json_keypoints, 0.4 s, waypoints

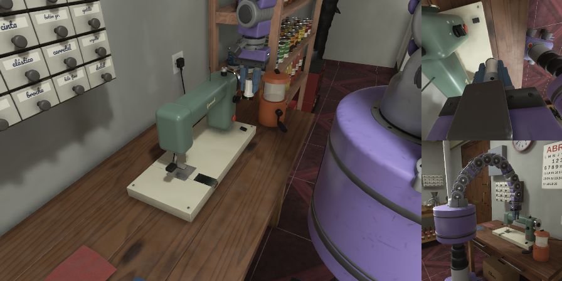R 509 -113 255, 0 1 -100, -94 -35 0, 27. Camera -16 503 596, 63 -54 -56, -66 -75 -1
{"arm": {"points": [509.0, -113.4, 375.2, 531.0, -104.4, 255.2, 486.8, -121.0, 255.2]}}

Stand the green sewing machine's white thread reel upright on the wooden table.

{"arm": {"points": [449.9, -136.5, 243.3, 469.3, -128.1, 123.4, 430.4, -142.7, 123.3]}}
